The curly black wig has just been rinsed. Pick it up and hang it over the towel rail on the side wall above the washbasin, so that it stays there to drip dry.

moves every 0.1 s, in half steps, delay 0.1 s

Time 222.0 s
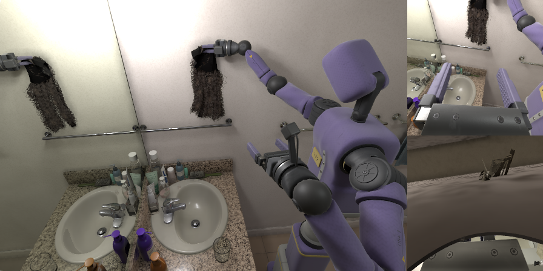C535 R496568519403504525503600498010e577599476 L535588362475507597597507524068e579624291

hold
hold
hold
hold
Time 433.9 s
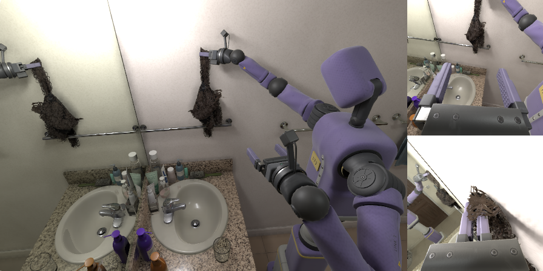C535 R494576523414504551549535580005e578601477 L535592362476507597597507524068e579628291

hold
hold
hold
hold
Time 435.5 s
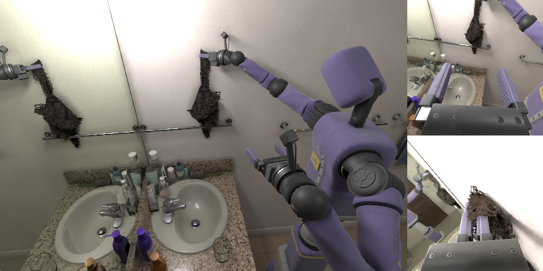C535 R494577523414504551549535580005e579602478 L535592362476507597597507524068e579628292

hold
hold
hold
hold
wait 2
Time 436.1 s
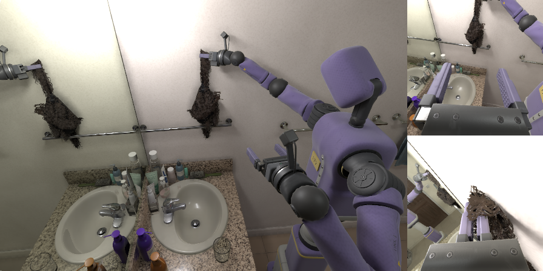C535 R494577523414504551549535580005e579602478 L535592362476507597597507524068e579628292

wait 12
R505494480
R506490462
R507492442
R509494428
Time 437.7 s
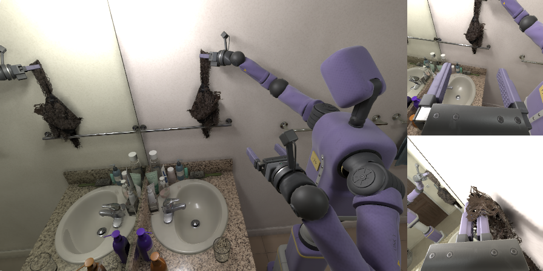C535 R494576520414504551549535580005e580603478 L535592362476507597597507524068e579628292

R507496438
R506496464
R502498508
R498500550
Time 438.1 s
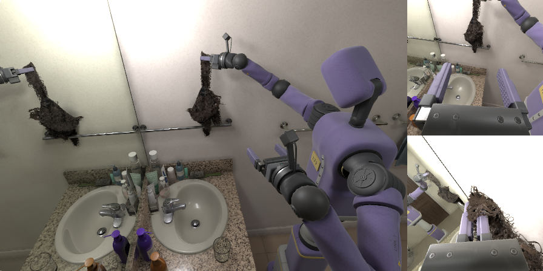C535 R495575508414504551549535580005e583604480 L535592362476507597597507524068e579628291

R499504570
R501508570
R502522542
R505538512
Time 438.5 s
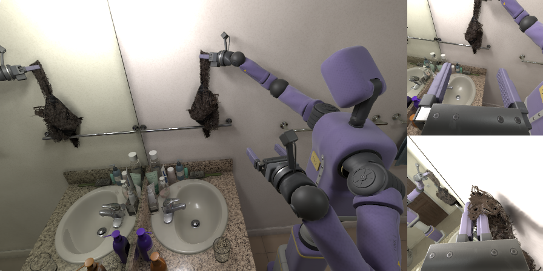C535 R494577522414504551549535580005e580603478 L535592362476507597597507524068e579628292

R506550498
R506554498
R504540500 L504500500
R504520500
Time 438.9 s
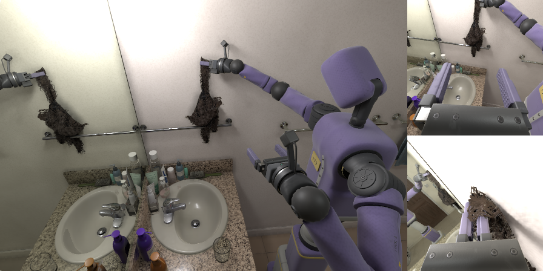C535 R494587523414503551549535580005e583607480 L535592362476507597597507524068e579628291

hold
hold
hold
hold
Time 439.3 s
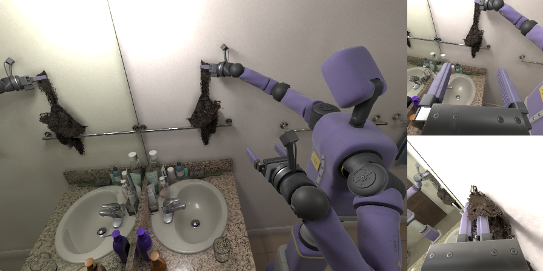C535 R494590524414504551549535580005e584608480 L535593362476507597597507524068e579628292

hold
hold
hold
hold
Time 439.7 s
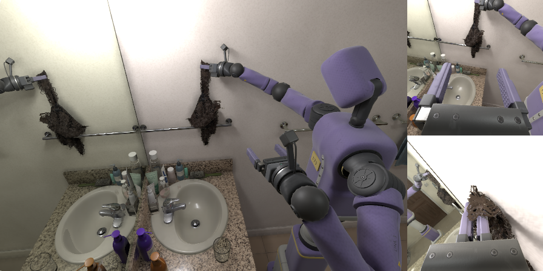C535 R494590524414504551549535580005e584608480 L535593362476507597597507524068e579628292

hold
hold
hold
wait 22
R504512498500502498500
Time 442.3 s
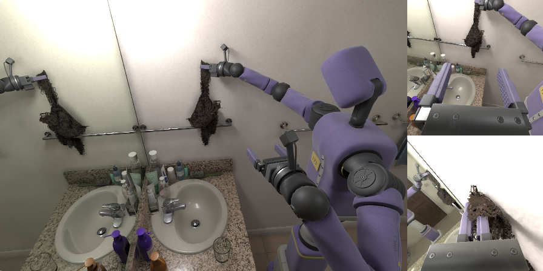C535 R494590524414504551549535580005e584608480 L535593362476507597597507524068e579628292

R504524498498502494500
R504532500496500490500
R504534500494500490500
R504536498494500490500
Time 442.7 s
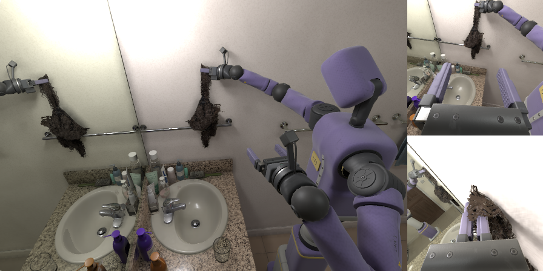C535 R494595524415509552552534579005e584609481 L535593362476507597597507524068e579628292

R504538498494500490500
R504538500494500490500
R504536500495500488500
R504532498496502490500
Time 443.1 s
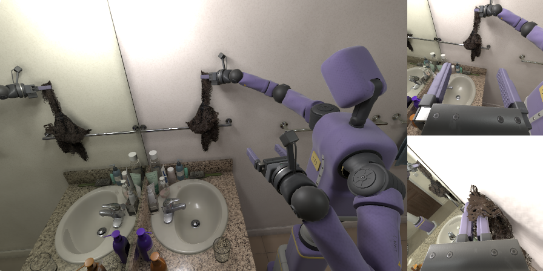C535 R494604524416518551554534577005e585610481 L535593362476507597597507524068e579628292

R504528498496502492500
R504516500
R504504500
hold
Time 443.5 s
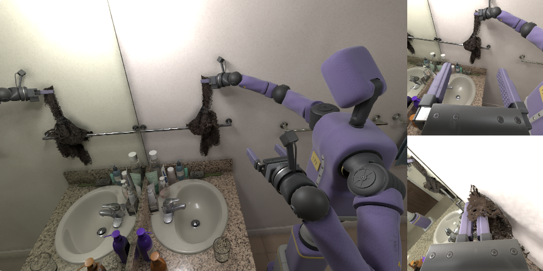C535 R494609524417523551556533576005e585611481 L535593362476507597597507524068e579628292

R504498498500500500500
hold
hold
hold
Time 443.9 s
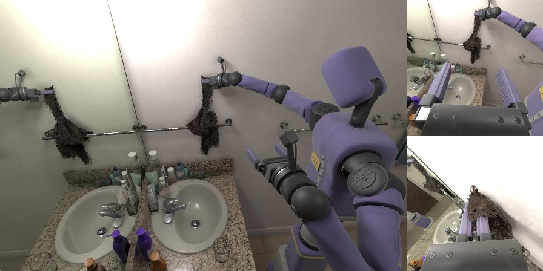C535 R494609524417523551556533576005e585611481 L535593362476507597597507524068e579628292

hold
hold
hold
hold
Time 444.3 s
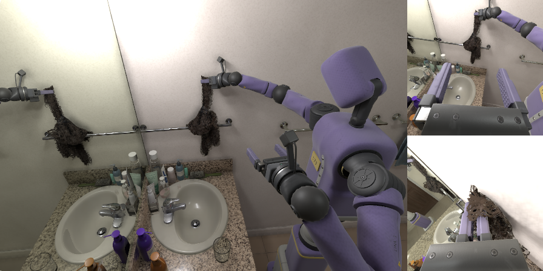C535 R494609524417523551556533576005e585611481 L535593362476507597597507524068e579628292

hold
hold
hold
hold
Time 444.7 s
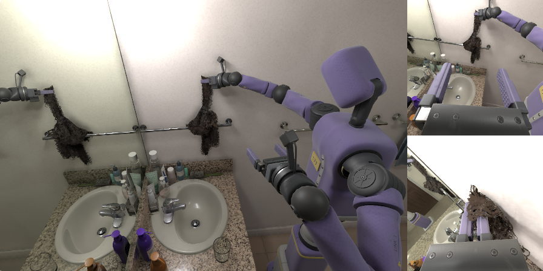C535 R494609524417523551556533576005e585611481 L535593362476507597597507524068e579628292

hold
hold
hold
hold
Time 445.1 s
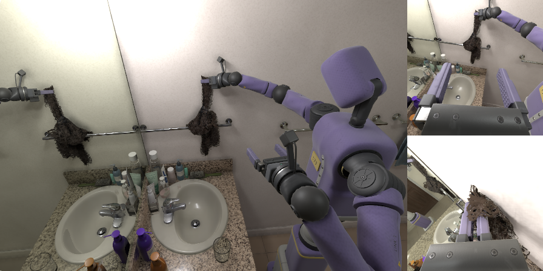C535 R494609524417523551556533576005e585611481 L535593362476507597597507524068e579628292

hold
hold
hold
hold
